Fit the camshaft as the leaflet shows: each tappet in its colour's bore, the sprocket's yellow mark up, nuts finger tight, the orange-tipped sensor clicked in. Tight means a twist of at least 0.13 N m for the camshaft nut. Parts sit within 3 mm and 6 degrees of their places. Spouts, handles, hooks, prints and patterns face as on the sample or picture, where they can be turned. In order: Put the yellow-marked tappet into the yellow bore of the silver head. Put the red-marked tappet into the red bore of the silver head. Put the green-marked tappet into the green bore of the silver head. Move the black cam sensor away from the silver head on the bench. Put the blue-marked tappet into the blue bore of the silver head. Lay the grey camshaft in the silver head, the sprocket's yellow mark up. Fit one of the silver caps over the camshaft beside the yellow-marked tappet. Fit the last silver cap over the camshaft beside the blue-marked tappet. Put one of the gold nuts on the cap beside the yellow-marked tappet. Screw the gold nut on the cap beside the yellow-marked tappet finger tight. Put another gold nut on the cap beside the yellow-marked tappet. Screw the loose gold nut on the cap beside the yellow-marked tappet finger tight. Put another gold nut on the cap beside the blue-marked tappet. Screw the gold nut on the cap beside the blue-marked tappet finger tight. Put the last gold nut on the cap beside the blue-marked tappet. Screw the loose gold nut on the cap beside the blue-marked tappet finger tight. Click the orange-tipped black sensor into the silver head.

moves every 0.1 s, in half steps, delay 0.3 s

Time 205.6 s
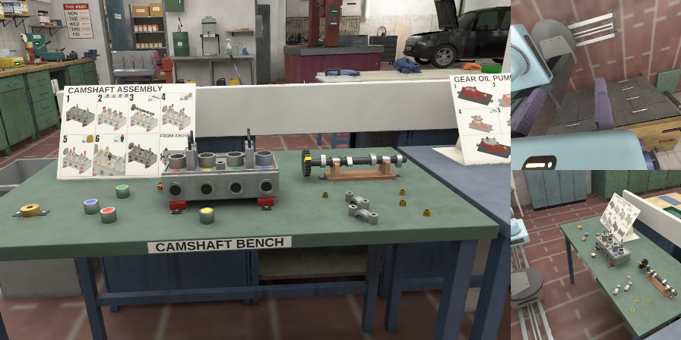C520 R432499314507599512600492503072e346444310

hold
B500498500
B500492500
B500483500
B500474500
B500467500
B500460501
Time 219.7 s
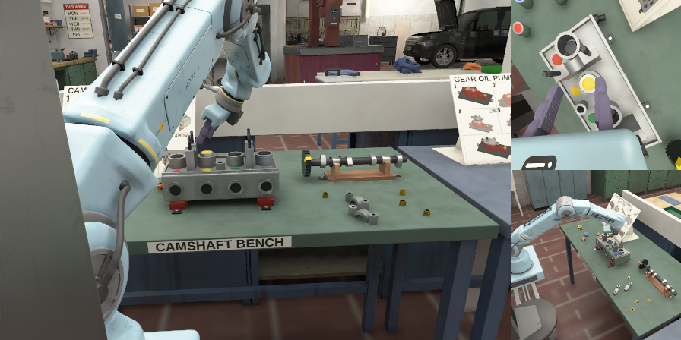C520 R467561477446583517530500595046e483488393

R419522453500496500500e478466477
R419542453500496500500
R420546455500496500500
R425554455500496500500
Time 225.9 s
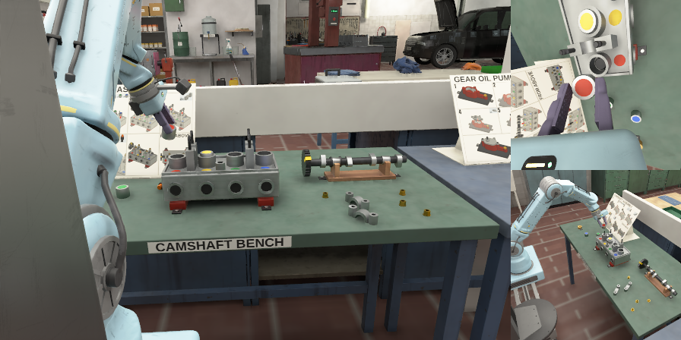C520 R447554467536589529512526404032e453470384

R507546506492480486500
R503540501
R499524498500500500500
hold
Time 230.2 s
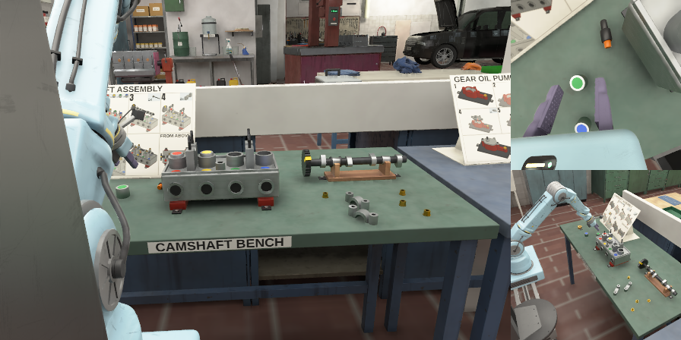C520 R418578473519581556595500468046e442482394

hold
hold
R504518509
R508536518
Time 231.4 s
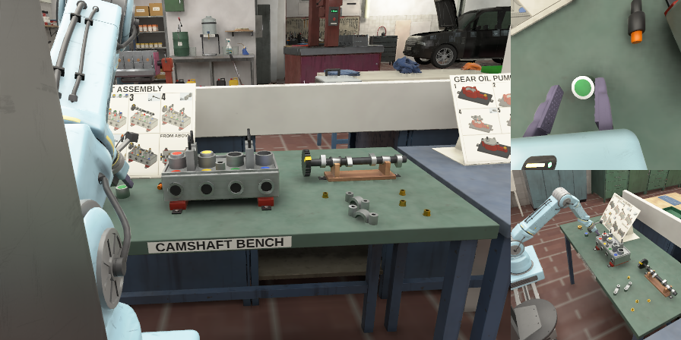C520 R414592476513579560598500479046e439492400

R499500498500500500479
R497500499
hold
hold
R500500500
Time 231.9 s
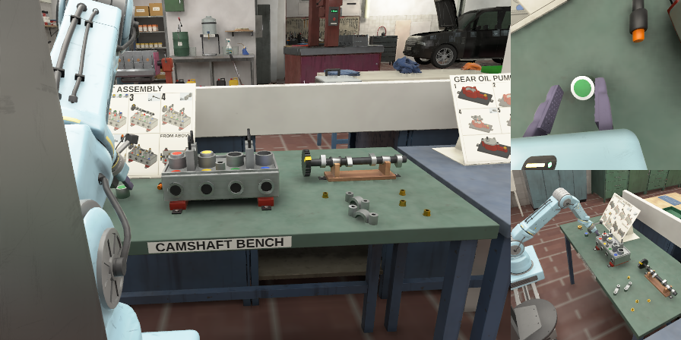C520 R414593476513579560598500479046e439492401

hold
R500498500
R500492500499500498490
R504470500500502500500
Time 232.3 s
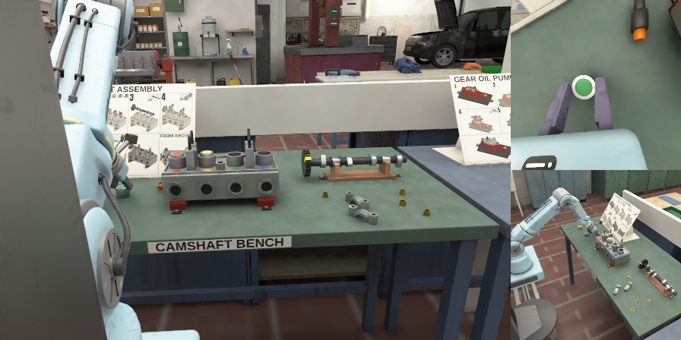C520 R413593476513579560598500479032e438492401

R513446499500504500500
R538426496498510501500e531454473
R559418495496518502500e545450469
R574418495495522502500
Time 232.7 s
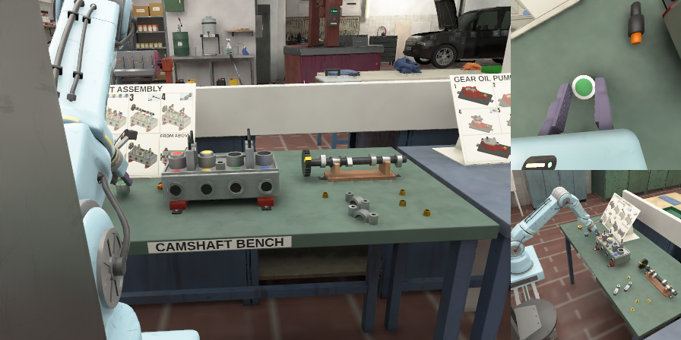C520 R414589476513579560598500478032e439490399

R576418494495524502500
R574420495496524502500
R576420494497524499500
R576420494497522499500
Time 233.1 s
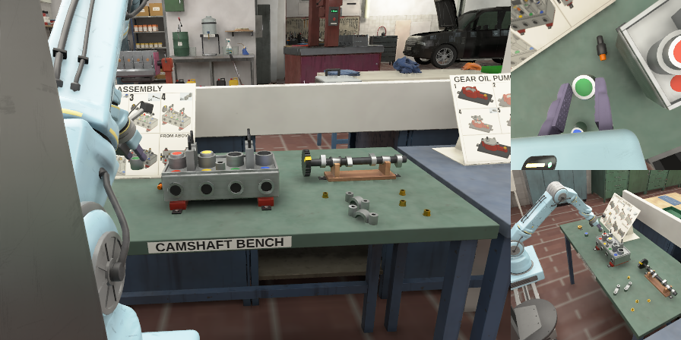C520 R427571475520581555594500465032e447480392

R576422494498522501500
R581430494500526500500
R585446494499528498500
R594478495499532498500
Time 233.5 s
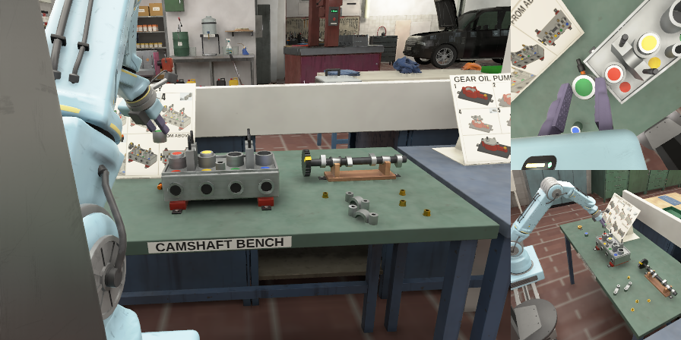C520 R444554474529582549586500449032e455471384

R602506493501536497500
R605528494503532497500e527514512
R600538494502528495500e532518516
R590552494503524497500
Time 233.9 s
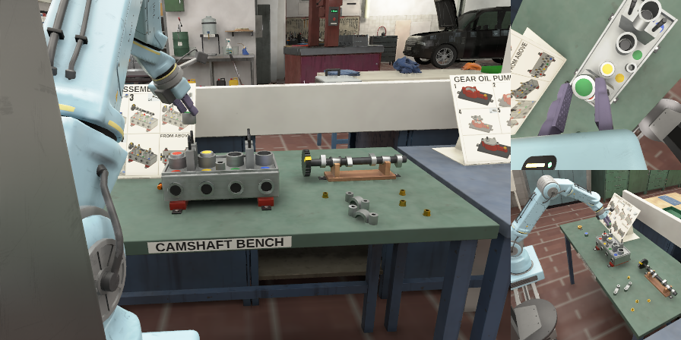C520 R464545472540582541572499431032e460467380

R568560495505520496500
R536554497
R510544498
R498524501500500500500
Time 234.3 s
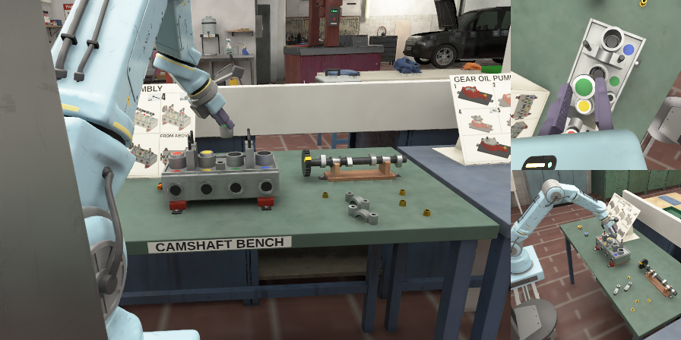C520 R484555471550580533557499418032e466471383

hold
R500498500
hold
hold
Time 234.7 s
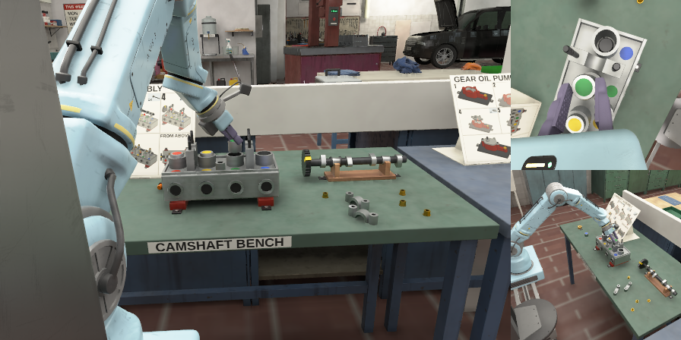C520 R487563471552579532554499416032e466475387

hold
R499502498
R497506499
R497510499
R497512499
R500512500
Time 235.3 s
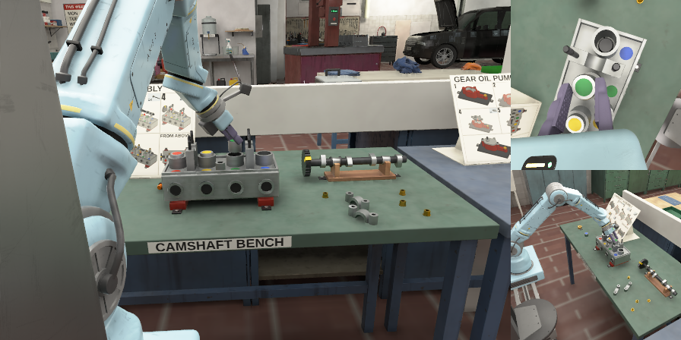C520 R487563470552579532554499416032e466475387

R500510500
R500510500
R499512498
R500512500
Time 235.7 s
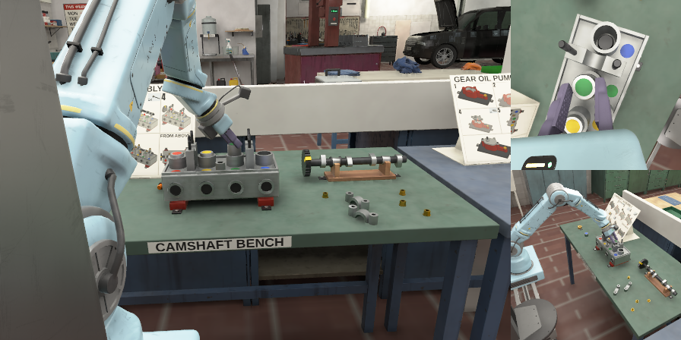C520 R487565470552579533554499416032e466476388

R500510500
R500510500502500499500
R500510500
R500506500
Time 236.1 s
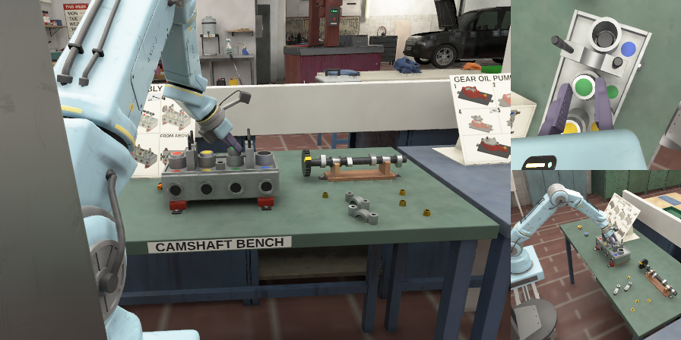C520 R487567470552579532554499416032e466477389

hold
hold
R500500500498500501510
R502500499
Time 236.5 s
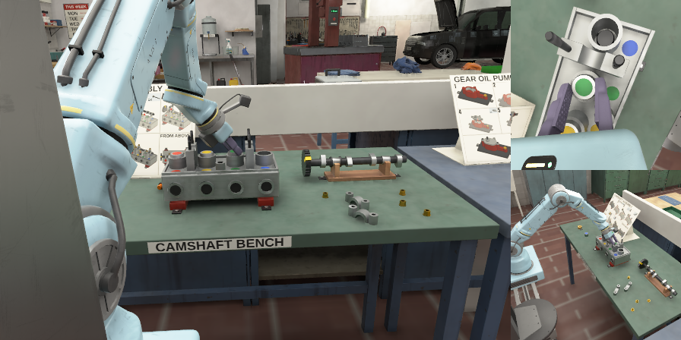C520 R487569470552579533554499416032e465478390

R503500497
hold
R502498499
hold
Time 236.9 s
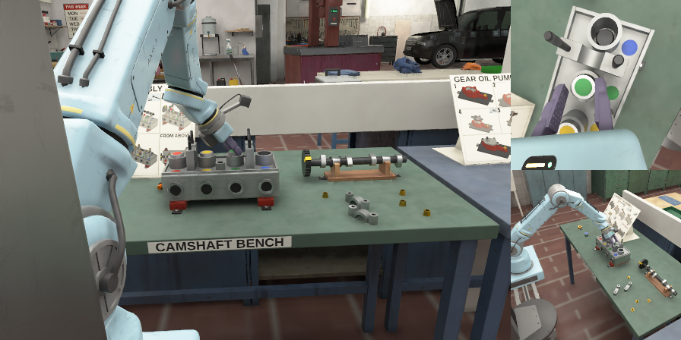C520 R487569470552579533554499416042e466478390

hold
R500476500
R498450501
R489428500502498499500
R476424504502492499500
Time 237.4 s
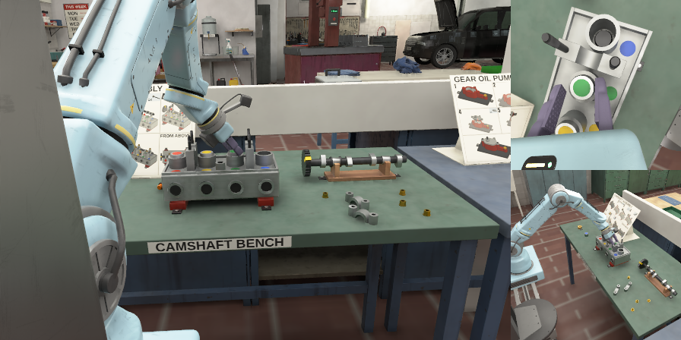C520 R487569470552579533554499416042e466477389

R441440511504478500500
R410462519508468499500
R392480523511462495500e469488490
R392490523512462492500
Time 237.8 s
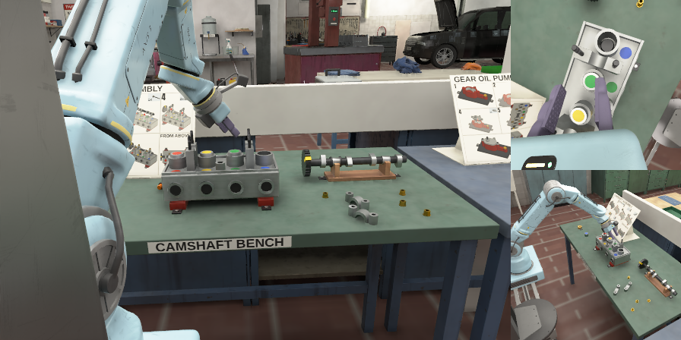C520 R484556470551578535557500418042e465471384

R400510521512462492500
R404528522514464492500
R411550521513468490500
R413564517513472490500e459536536
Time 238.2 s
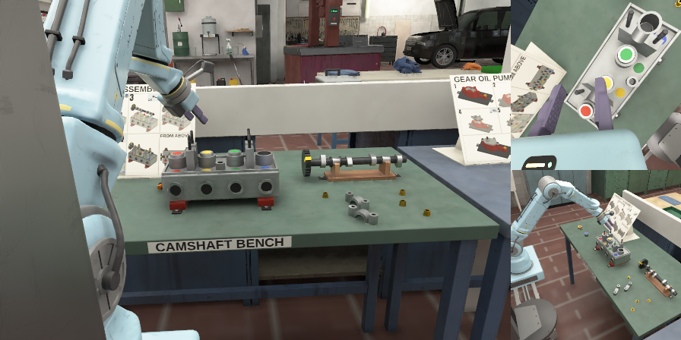C520 R463550475542574553576503435042e458468381

R424578517513476490500e465546544
R440586514511478491500
R462596508506486495500
R484600503
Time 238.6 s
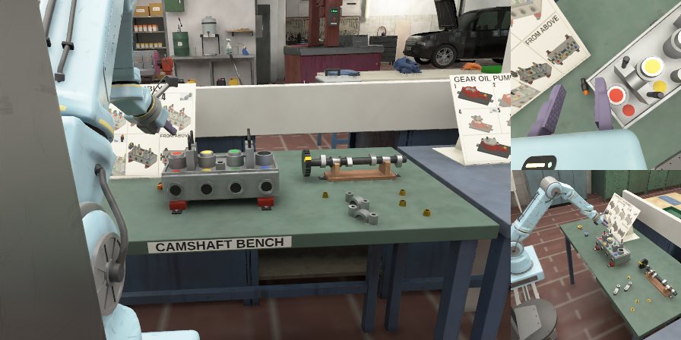C520 R443560479532565569590502456042e449473386

R498584501
R500556500
R500528500
hold
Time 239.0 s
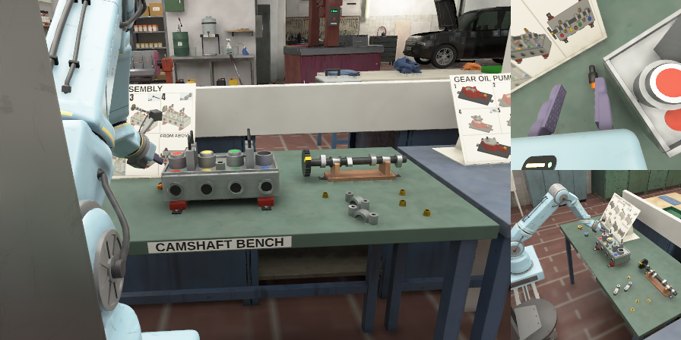C520 R434580481527561575594500466042e443486397

hold
hold
R498516505500500500487
R496530511
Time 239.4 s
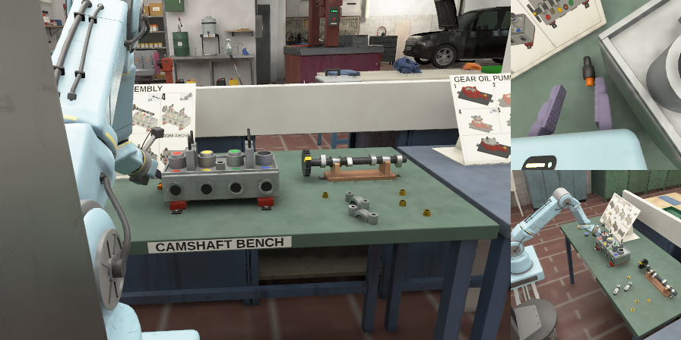C520 R434588481527560575594500466042e443491400

R495534513
R497526508
R500524504
R500522504
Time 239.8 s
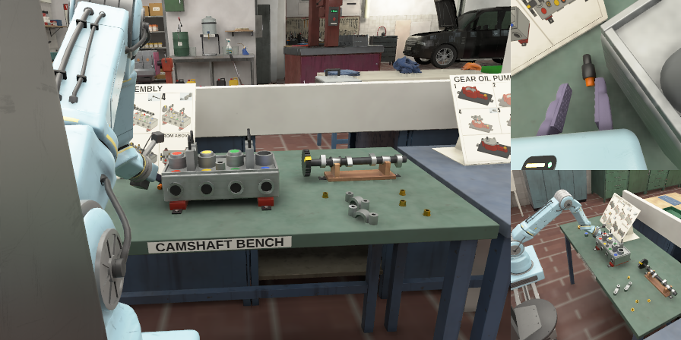C520 R434592483527560575594500466029e442494402

R499514503
hold
hold
hold
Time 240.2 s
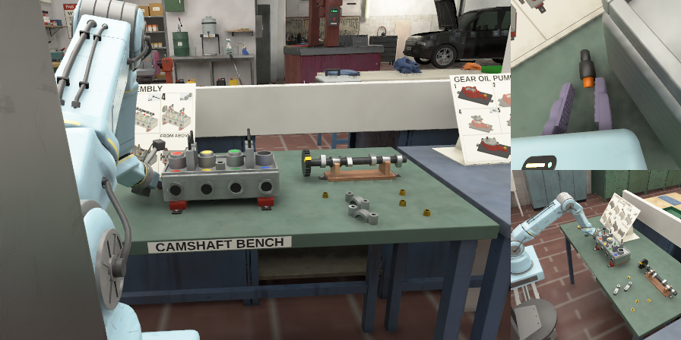C520 R433597484527560575594500466029e441498404

R499500503500500500471
R497500503
R497500503
hold
hold
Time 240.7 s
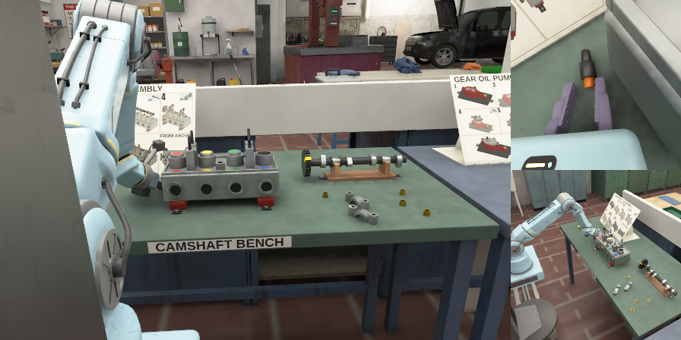C520 R433597484527560575594500466022e441499405

hold
R500498500
R500494500e508496499
R500474500
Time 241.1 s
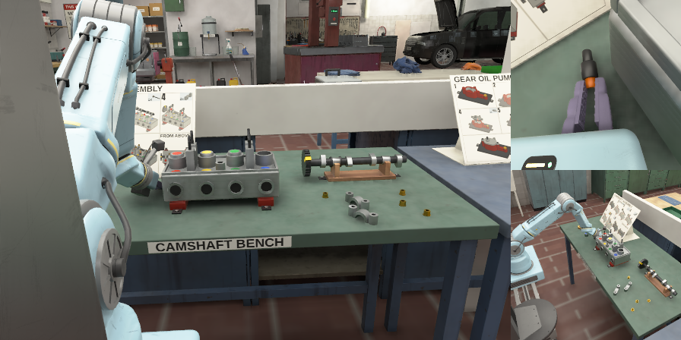C520 R433597485527560575594500466011e441499405

R502450499
R499426498
R497414499
R489428496500504500500
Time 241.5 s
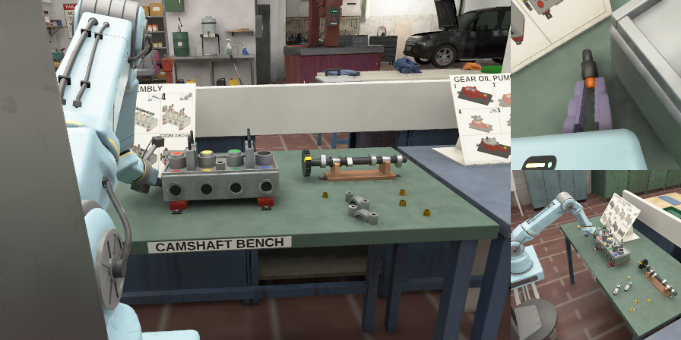C520 R433593485527560575594500466011e442498404

R478462490500512500500
R464516488500518500500
R453558484500522500500
R453576484500522500500
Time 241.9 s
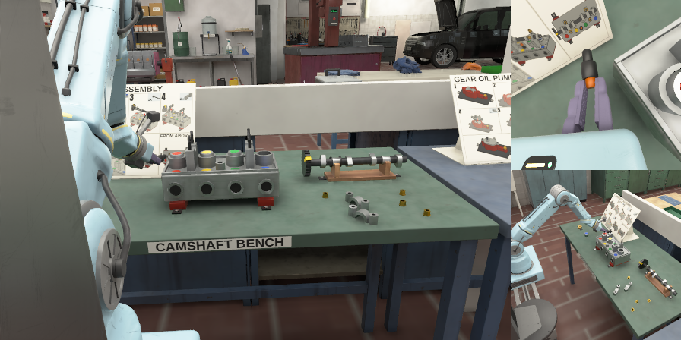C520 R431578484529560574593500464011e441486397

R458568486500520500500e453560523
R476552491500512500500e473546519
R492536497
R500518500
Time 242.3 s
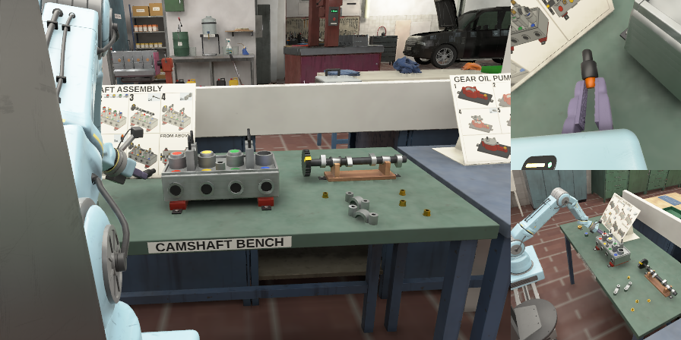C520 R422589481540560569586500450011e430494400

R500508500500500500500
hold
hold
hold
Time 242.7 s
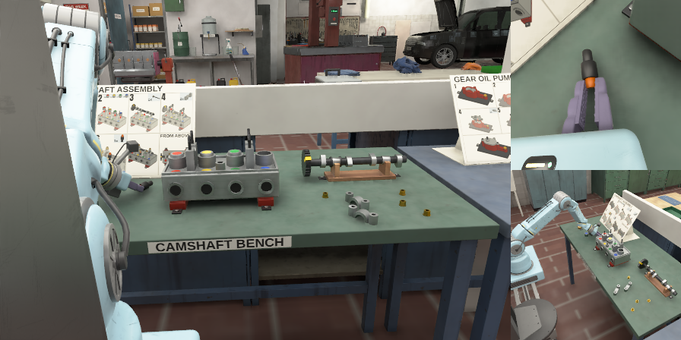C520 R420596480542560568585500447011e427501403

R500504500
R500508500
R500512500
R500512500
R500500500
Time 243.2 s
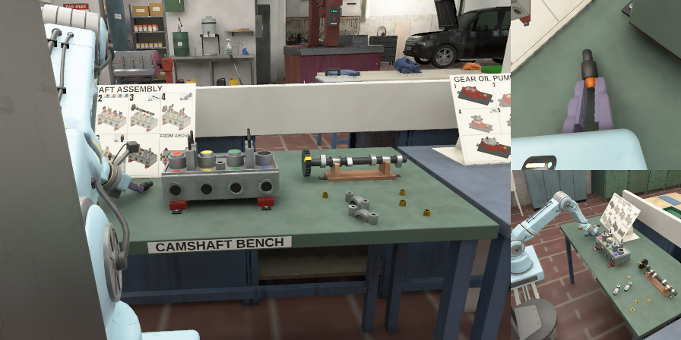C520 R420597480543560567585500447011e426501403

hold
hold
hold
hold
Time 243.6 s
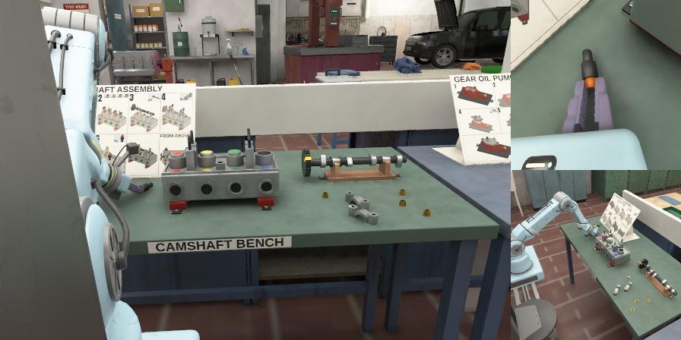C520 R420597480543560568585500447011e426502403

hold
R504498498500500500510
R505498496
hold
R502500499
hold
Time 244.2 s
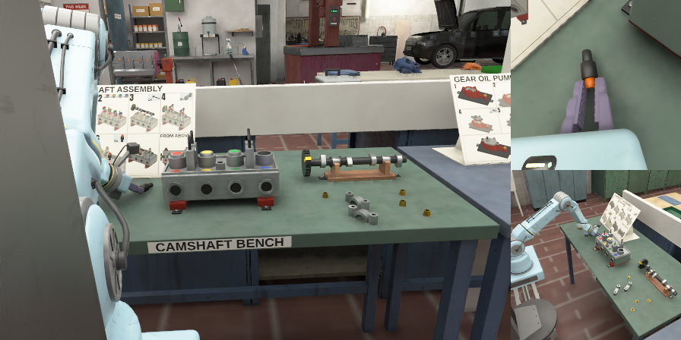C520 R420597480543560568585500447017e426502403

hold
hold
hold
R500476500500500500524
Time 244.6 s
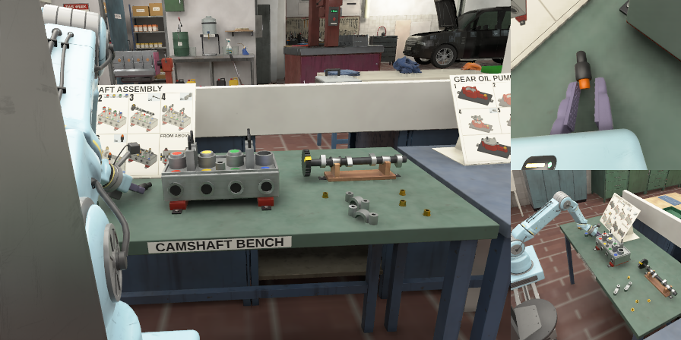C520 R421597479543560568585500447021e427501403

R498456496
R488454479490494502500
R475466463478488505500
R466474450473484508500
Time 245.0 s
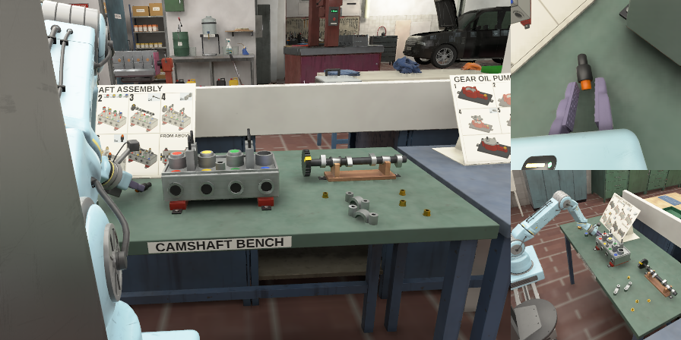C520 R421594479543560568585500447027e427500402

R463484442470482511500
R462488440468480512500
R462486440470478511500e539466484
R459486439471478513500
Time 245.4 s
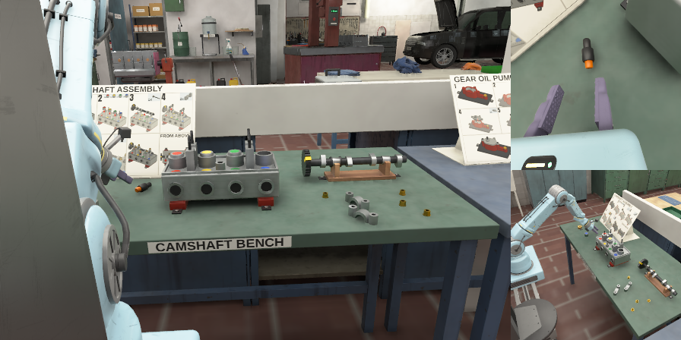C520 R415587470533572561589496455045e430490397

R463488442474480514500
R470490454479482512500
R479492468484488509500
R490498483491494504500
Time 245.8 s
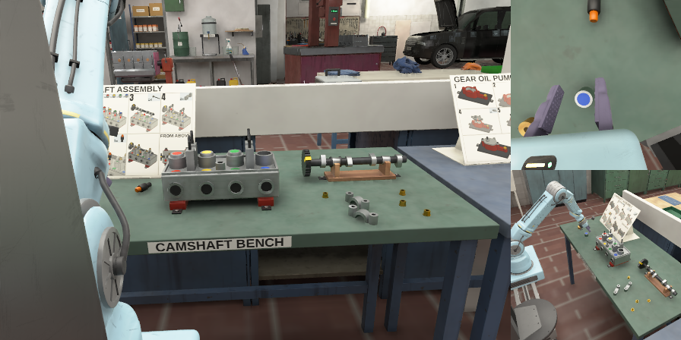C520 R406584457517587547596497471045e438482393

hold
hold
hold
R501520508
